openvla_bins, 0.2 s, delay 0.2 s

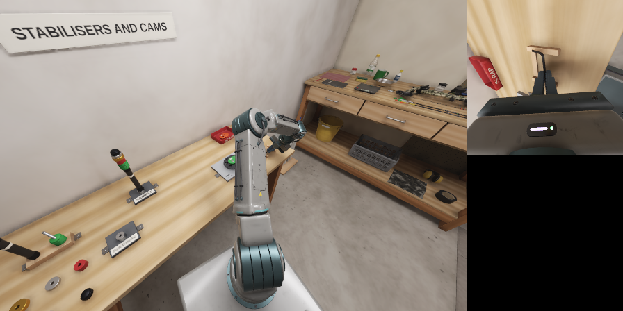R 217 -33 938, -41 41 82, 62 78 -8, 3. Base. Camera 644, 0 -73 -68

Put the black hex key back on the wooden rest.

129 129 129 128 128 128 0 128 128 128
